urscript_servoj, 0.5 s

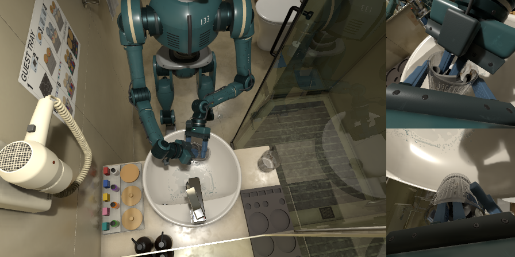R joints 36 3 -18 68 63 -87 79, 530 5 918, -3 79 -62, -86 -33 -39, 10. L joints 26 12 -56 101 -16 -64 11, 528 -16 931, 85 -20 -49, -49 -67 -56, 82. Torso joints 464. Base. Camera 854 -99 1912, -41 8 -91, 13 99 3
servoj([0.6349, 0.0474, -0.3184, 1.1940, 1.0979, -1.5160, 1.3814]) # right
rq_move(233) # right
servoj([0.4577, 0.2020, -0.9696, 1.7668, -0.2735, -1.1104, 0.1877]) # left
rq_move(65) # left
set_torso([0.464])
set_base([0.000, 0.000, 0.0000])

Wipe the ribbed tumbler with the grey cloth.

servoj([0.5607, -0.0379, -0.1848, 1.2897, 0.8721, -1.4880, 2.4343]) # right
rq_move(250) # right
servoj([0.4567, 0.1991, -0.9694, 1.7615, -0.2748, -1.1031, 0.1924]) # left
rq_move(87) # left
